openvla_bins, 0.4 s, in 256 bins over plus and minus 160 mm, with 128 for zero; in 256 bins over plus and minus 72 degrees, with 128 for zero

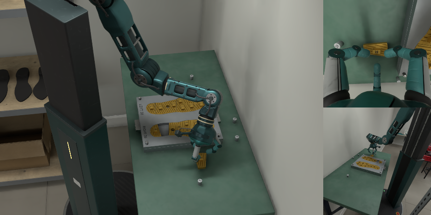R 150 177 1668, 0 71 70, 45 -62 64, 38, tips 0 -27 137, 23 13 136, -24 14 137. Base. Camera 1339, 0 -71 -70

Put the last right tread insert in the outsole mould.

129 134 132 128 128 128 66 128 128 128 128 128 128 128 128 128 128 128 128
